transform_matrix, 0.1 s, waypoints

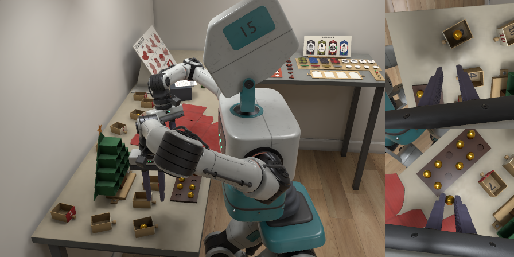R 312 -169 884, -13 23 -96, 87 49 0, 20. L 362 84 876, 0 0 -100, 100 -10 0, 31. Base. Camera 255 989 1649, -2 -86 -50, -100 4 -3
right matrix: -0.477 0.869 -0.128 0.312 0.838 0.494 0.232 -0.169 0.265 0.003 -0.964 0.884; gripper: 0.020
left matrix: 0.099 0.995 0.004 0.362 0.995 -0.099 0.001 0.084 0.002 0.004 -1.000 0.876; gripper: 0.031
base: 0.000 0.000 0.000

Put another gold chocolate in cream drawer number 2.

right matrix: -0.137 0.990 -0.036 0.385 0.954 0.142 0.263 -0.272 0.265 0.002 -0.964 0.898; gripper: 0.018
left matrix: 0.453 0.891 -0.004 0.316 0.891 -0.453 0.004 0.009 0.002 -0.005 -1.000 0.869
